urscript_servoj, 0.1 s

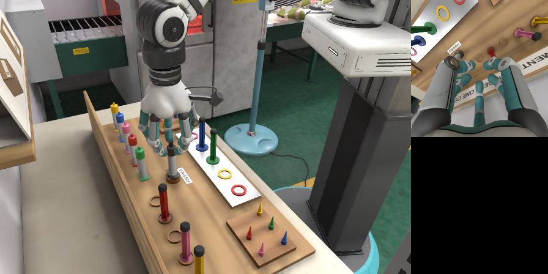R joints -32 48 83 0 50 9, 586 332 199, 0 -1 -100, 92 39 0, 36, tips 0 -26 147, 25 -8 146, 15 21 147, -15 21 147, -24 -8 146. Torso joints 789. Base. Camera 554 879 588, -7 -82 -56, -100 8 1
servoj([-0.5640, 0.8312, 1.4457, -0.0070, 0.8662, 0.1646])
rq_move(196)
set_thumb([0.000, -0.026, 0.147])
set_index([0.025, -0.008, 0.146])
set_middle([0.015, 0.021, 0.147])
set_ring([-0.015, 0.021, 0.147])
set_little([-0.024, -0.008, 0.146])
set_torso([0.789])
set_base([0.000, 0.000, 0.0000])

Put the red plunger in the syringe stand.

servoj([-0.5944, 0.9402, 1.3084, 0.0016, 0.8903, 0.1896])
rq_move(197)
set_thumb([0.000, -0.027, 0.147])
set_little([-0.025, -0.008, 0.146])
set_base([0.000, 0.000, 0.0001])
